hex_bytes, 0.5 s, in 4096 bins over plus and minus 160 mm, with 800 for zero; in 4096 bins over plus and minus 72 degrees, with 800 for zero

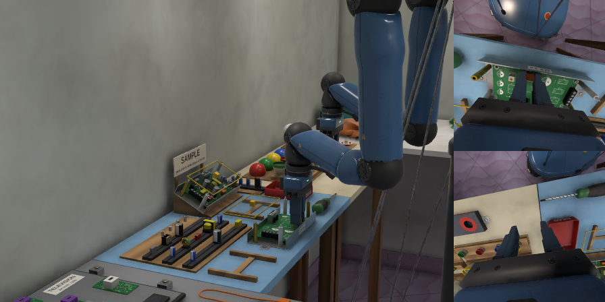R 322 531 2061, 0 100 0, -42 0 -91, 45. L 183 613 1705, 0 100 0, -42 0 -91, 17. Base. Camera 650, 0 24 97, 100 1 0

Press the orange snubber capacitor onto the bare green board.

80080080080080080084980A7F9868800800800FFF800800800
